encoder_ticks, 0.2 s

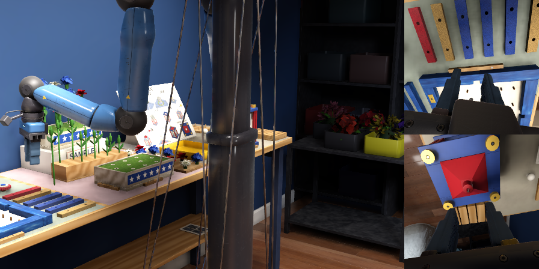R joints 65 32 94 -4 -113 24, 303 -722 1147, 3 -23 -97, 100 -1 4, 42. L joints 26 -2 115 0 -109 -135, 388 365 994, 5 3 -100, -94 33 -4, 33. Torso joints 831. Base. Camera -988 1434 1425, 55 -81 -21, -82 -57 0
2784,2415,3114,2001,762,2322,42,2342,2020,3355,2047,808,509,33,831,0,0,2048

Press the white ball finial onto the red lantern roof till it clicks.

2784,2415,3113,2001,763,2322,42,2342,2020,3355,2047,808,509,33,831,0,0,2048
